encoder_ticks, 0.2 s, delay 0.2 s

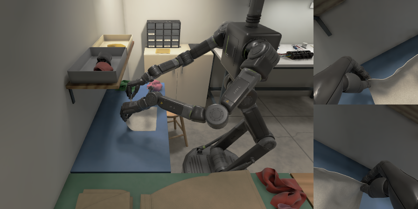R joints 51 17 -62 73 10 -48 65, 640 -36 896, 29 21 -93, 95 -1 30, 0, tips 15 41 125, 22 51 126, 4 51 126, -13 47 122, -28 49 109. L joints 42 29 -47 78 24 -41 44, 641 167 896, 29 -22 -93, -95 0 -30, 0, tips 13 -40 126, 21 -51 126, 4 -50 126, -13 -47 121, -28 -49 109. Torso joints 369. Base. Camera 480 1033 1538, -1 -84 -55, -100 1 0
2623,2240,1343,2882,2165,1501,2787,0,15,41,125,22,51,126,4,51,126,-13,47,122,-28,49,109,2527,2380,1518,2936,2319,1577,2546,0,13,-40,126,21,-51,126,4,-50,126,-13,-47,121,-28,-49,109,369,0,0,2048

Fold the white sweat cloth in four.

2566,2281,1355,3016,2091,1439,2833,0,16,59,119,20,42,122,4,46,123,-13,47,122,-28,50,109,2461,2422,1543,3057,2262,1552,2589,0,16,-59,119,20,-40,121,5,-45,124,-13,-47,121,-28,-49,109,369,0,0,2048
